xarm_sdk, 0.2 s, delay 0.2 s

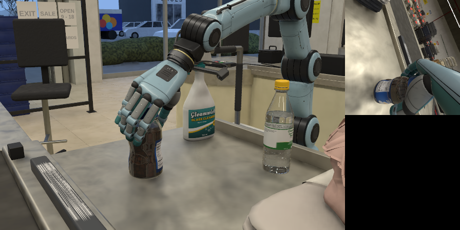R 360 -713 105, -37 -21 -91, 50 -87 0, 81, tips 18 4 149, 25 104 150, 5 103 149, -15 100 144, -33 106 130. Camera 1009 -1073 340, -81 53 -26, 55 83 -1
arm.set_servo_cartesian([359.9, -712.6, 104.6, -179.9, 24.9, 30.0])
arm.set_gripper_position(605)
arm.move_thumb(18.0, 4.3, 148.6)
arm.move_index(24.8, 104.3, 149.5)
arm.move_middle(4.7, 102.5, 149.3)
arm.move_ring(-14.9, 100.4, 144.5)
arm.move_little(-33.1, 106.5, 129.9)

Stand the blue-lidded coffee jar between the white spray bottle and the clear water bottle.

arm.set_servo_cartesian([359.8, -712.6, 104.9, -180.0, 24.9, 30.0])
arm.set_gripper_position(571)
arm.move_thumb(18.0, 8.4, 148.6)
arm.move_index(24.8, 103.9, 149.5)
arm.move_middle(4.7, 103.1, 149.3)
arm.move_ring(-14.9, 91.5, 144.5)
arm.move_little(-33.1, 107.1, 129.8)
